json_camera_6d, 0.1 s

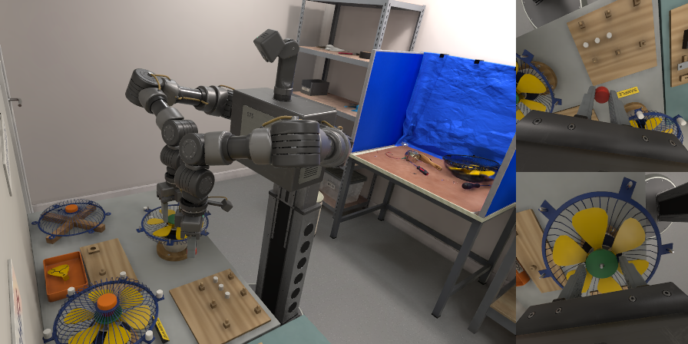R -268 143 1121, -11 90 42, 82 -16 55, 60. L -176 206 917, -11 90 42, 3 43 -90, 25. Base. Camera 768, 11 -90 -42
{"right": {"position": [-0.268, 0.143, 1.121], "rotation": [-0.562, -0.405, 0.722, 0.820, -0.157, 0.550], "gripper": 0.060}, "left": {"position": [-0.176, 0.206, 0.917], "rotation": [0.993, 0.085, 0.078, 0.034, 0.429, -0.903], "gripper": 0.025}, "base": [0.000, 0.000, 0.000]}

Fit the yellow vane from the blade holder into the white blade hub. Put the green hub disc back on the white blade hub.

{"right": {"position": [-0.269, 0.144, 1.122], "rotation": [-0.562, -0.405, 0.722, 0.820, -0.157, 0.550], "gripper": 0.072}, "left": {"position": [-0.176, 0.206, 0.917], "rotation": [0.993, 0.085, 0.078, 0.034, 0.429, -0.903], "gripper": 0.000}, "base": [0.000, 0.000, 0.000]}
